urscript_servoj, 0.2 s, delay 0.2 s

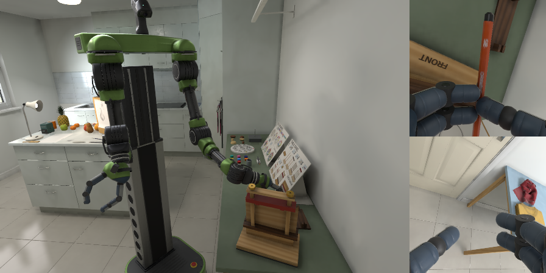R joints 25 -8 137 0 -97 87, 404 -469 1199, 13 -77 -63, -60 -56 57, 38, tips 0 -28 145, 12 27 146, -12 27 147. L joints -16 18 63 -75 -59 -86, 676 209 980, 40 35 -84, 57 62 53, 0, tips 0 7 128, 12 -7 130, -12 -7 130. Torso joints 829. Base. Camera 1092 -660 1618, -67 67 -32, 72 70 -3
servoj([0.4280, -0.1368, 2.3885, -0.0087, -1.6904, 1.5138]) # right
rq_move(178) # right
set_thumb([0.000, -0.028, 0.145]) # right
set_index([0.012, 0.027, 0.146]) # right
set_middle([-0.012, 0.027, 0.147]) # right
servoj([-0.2813, 0.3104, 1.0952, -1.3108, -1.0373, -1.5075]) # left
rq_move(255) # left
set_thumb([0.000, 0.007, 0.128]) # left
set_index([0.012, -0.007, 0.130]) # left
set_middle([-0.012, -0.007, 0.130]) # left
set_torso([0.829])
set_base([0.000, 0.000, 0.0000])

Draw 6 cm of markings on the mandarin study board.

servoj([0.4288, -0.1363, 2.3877, -0.0081, -1.6901, 1.5133]) # right
set_index([0.012, 0.027, 0.147]) # right
servoj([-0.3108, 0.2734, 1.1088, -1.3213, -1.0589, -1.4739]) # left
set_thumb([0.000, -0.001, 0.125]) # left
set_index([0.012, 0.011, 0.112]) # left
set_middle([-0.012, 0.011, 0.112]) # left
set_base([0.000, 0.000, -0.0002])
